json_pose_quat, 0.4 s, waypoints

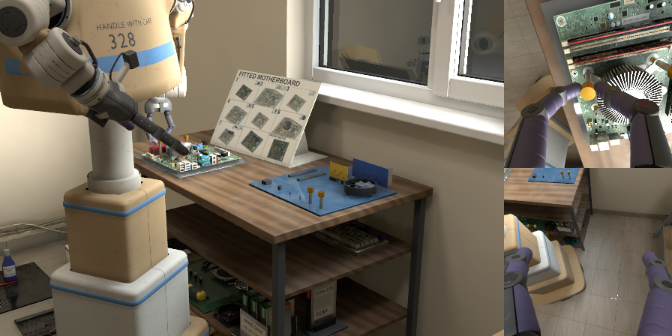R 323 -312 370, 19 74 -65, 93 -35 -12, 126, tips 0 -74 146, 0 74 147. L -242 589 81, 0 0 -100, 61 79 0, 12, tips 0 15 146, 0 -14 146. Base. Camera 921 -1224 651, -39 87 -30, 91 41 -1
{"right": {"position": [0.323, -0.312, 0.370], "rotation": [0.281, -0.760, -0.497, -0.311], "gripper": 0.126, "thumb": [0.000, -0.074, 0.146], "index": [0.000, 0.074, 0.147]}, "left": {"position": [-0.242, 0.589, 0.081], "rotation": [0.001, 0.324, 0.946, -0.002], "gripper": 0.012, "thumb": [0.000, 0.015, 0.146], "index": [0.000, -0.014, 0.146]}, "base": [0.000, 0.000, 0.000]}

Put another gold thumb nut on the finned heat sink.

{"right": {"position": [0.323, -0.311, 0.370], "rotation": [0.282, -0.760, -0.497, -0.310]}, "left": {"position": [-0.241, 0.589, 0.081], "rotation": [0.001, 0.707, 0.707, 0.001], "gripper": 0.000, "thumb": [0.000, -0.001, 0.139], "index": [0.000, 0.007, 0.136]}}
